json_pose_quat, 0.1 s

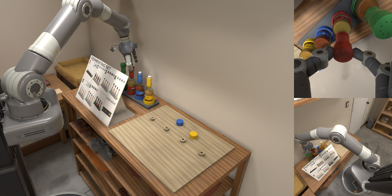R 645 414 206, 17 -4 -98, 41 91 4, 30, tips 0 -27 175, 30 104 173, 0 26 177, -30 100 175. Base. Camera 140 -897 796, 37 78 -50, 91 -42 1
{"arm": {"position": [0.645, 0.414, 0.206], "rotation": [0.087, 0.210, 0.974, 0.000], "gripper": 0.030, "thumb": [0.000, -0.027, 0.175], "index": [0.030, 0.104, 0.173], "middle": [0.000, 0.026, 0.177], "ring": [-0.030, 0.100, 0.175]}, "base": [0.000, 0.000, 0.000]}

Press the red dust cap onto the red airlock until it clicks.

{"arm": {"position": [0.644, 0.414, 0.205], "rotation": [0.087, 0.207, 0.975, 0.000], "gripper": 0.031, "thumb": [0.000, -0.029, 0.175], "index": [0.030, 0.106, 0.172], "middle": [0.000, 0.027, 0.177], "ring": [-0.030, 0.099, 0.175]}}
